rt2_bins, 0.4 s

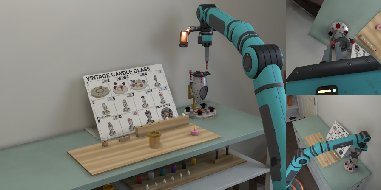R 874 -122 1081, 0 0 -100, -87 50 0, 12. Camera -759 833 1424, 90 -34 -27, -36 -93 -4

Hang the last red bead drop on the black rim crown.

0 128 128 114 125 128 128 254
